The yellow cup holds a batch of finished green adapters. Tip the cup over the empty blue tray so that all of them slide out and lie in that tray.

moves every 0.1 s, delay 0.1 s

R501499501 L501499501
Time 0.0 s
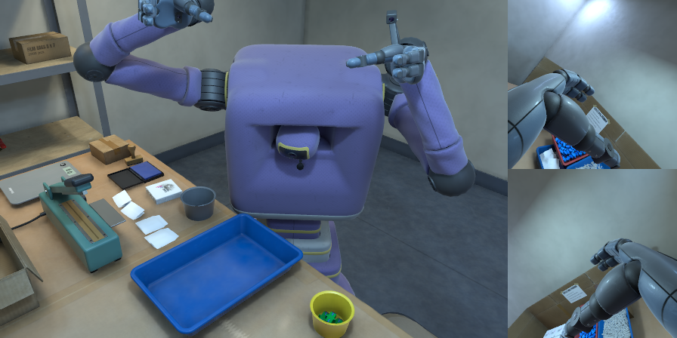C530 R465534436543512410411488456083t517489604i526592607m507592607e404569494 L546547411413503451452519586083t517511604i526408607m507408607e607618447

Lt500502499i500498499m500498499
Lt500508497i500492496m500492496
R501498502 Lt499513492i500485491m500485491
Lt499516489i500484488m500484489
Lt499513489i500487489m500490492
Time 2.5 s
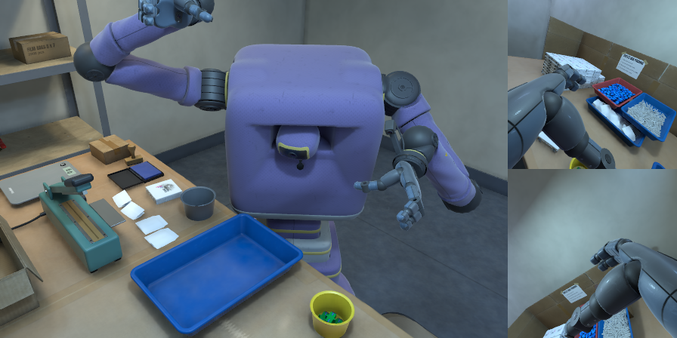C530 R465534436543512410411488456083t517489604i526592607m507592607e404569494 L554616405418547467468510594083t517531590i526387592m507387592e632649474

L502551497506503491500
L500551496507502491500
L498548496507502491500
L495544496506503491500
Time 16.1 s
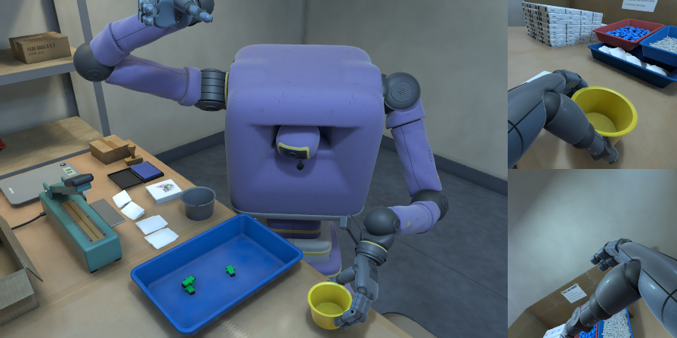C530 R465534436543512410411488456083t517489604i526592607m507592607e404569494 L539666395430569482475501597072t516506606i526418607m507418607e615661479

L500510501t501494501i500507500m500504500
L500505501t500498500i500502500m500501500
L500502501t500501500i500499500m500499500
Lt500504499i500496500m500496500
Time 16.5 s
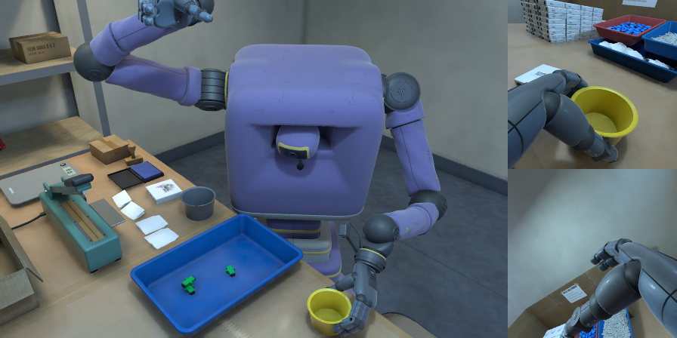C530 R465534436543512410411488456083t517489604i526592607m507592607e404569494 L539670395430569482475500597074t516507605i526418606m507418606e614662480

Lt500505498i500495500m500495500
Lt500513493i500480493m500483494
Lt501522487i500472486m500473486
Lt500518487i500479488
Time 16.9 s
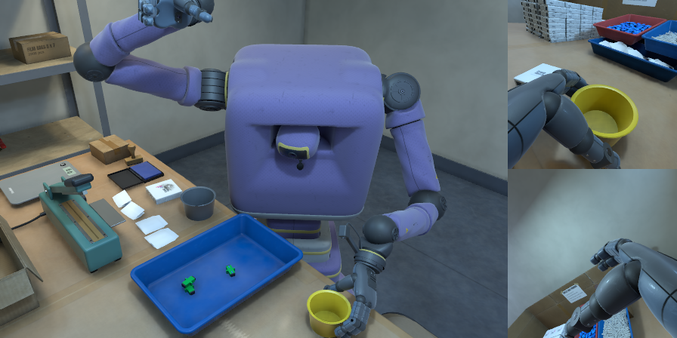C530 R465534436543512410411488456083t517489604i526592607m507592607e404569494 L539670395430569482475500597083t516520599i526399601m507399601e614662480

Lt500511491i500487491
Li500496496m500496496
hold
L503496501
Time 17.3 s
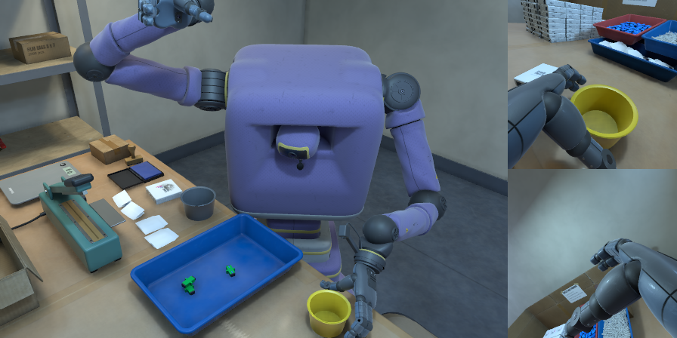C530 R465534436543512410411488456083t517489604i526592607m507592607e404569494 L539670395430569482475500597083t516531591i526387592m507387592e614662480

L507492502
L513486504
L519479506
L524473507e522490498
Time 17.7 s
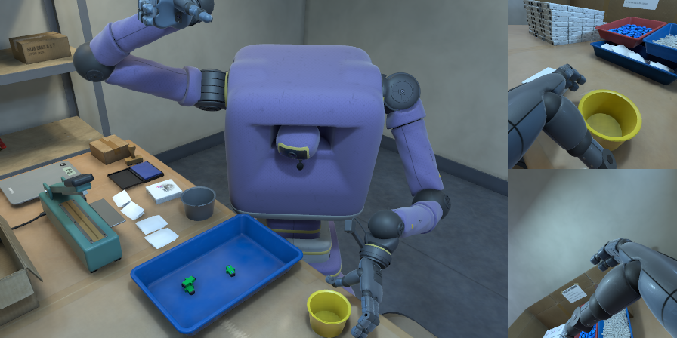C530 R465534436543512410411488456083t517489604i526592607m507592607e404569494 L544665396430569482475500597083t516531590i526387592m507387592e619661480

L526468507e524487496
L525467507e522486496
L523468507
L519472506
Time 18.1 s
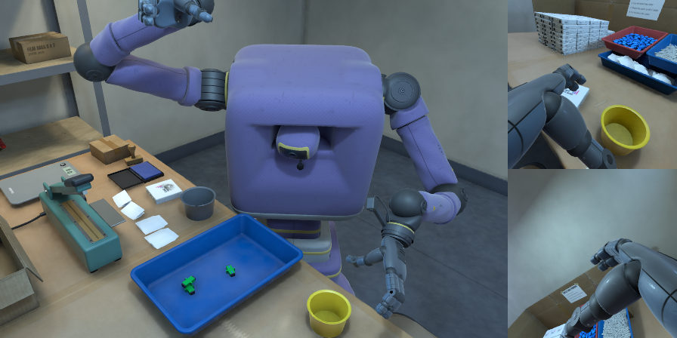C530 R465534436543512410411488456083t517489604i526592607m507592607e404569494 L555652399430569482475500597083t516531590i526387592m507387592e629655479

L513478504
L508486503
L504493502
L501497501
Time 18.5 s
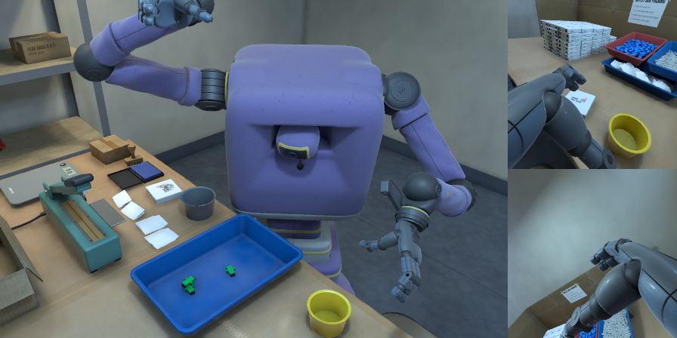C530 R465534436543512410411488456083t517489604i526592607m507592607e404569494 L559645400430569482475500597083t516531590i526387592m507387592e632653479

hold
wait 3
L499499501
hold
hold
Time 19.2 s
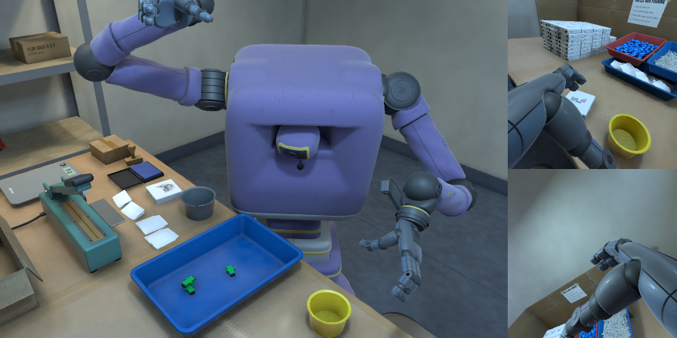C530 R465534436543512410411488456083t517489604i526592607m507592607e404569494 L558645400430569482475500597083t516531590i526387592m507387592e631653478

hold
hold
hold
hold
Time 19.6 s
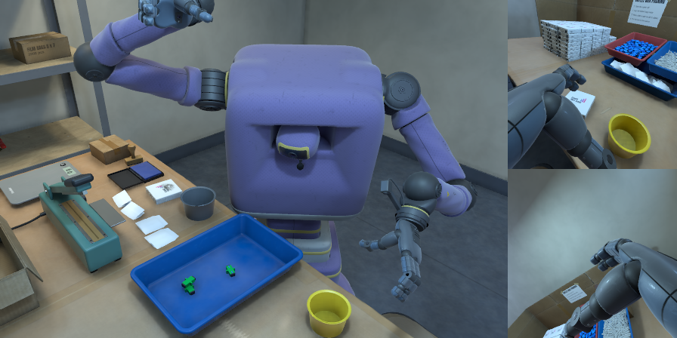C530 R465534436543512410411488456083t517489604i526592607m507592607e404569494 L558645400430569482475500597083t516531590i526387592m507387592e631653478

hold
hold
hold
hold
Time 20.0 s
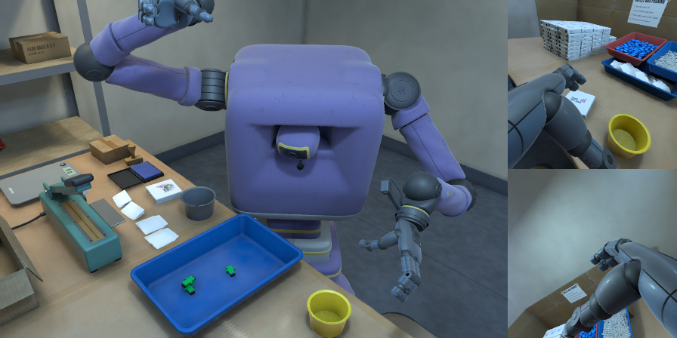C530 R465534436543512410411488456083t517489604i526592607m507592607e404569494 L558645400430569482475500597083t516531590i526387592m507387592e631653478

done
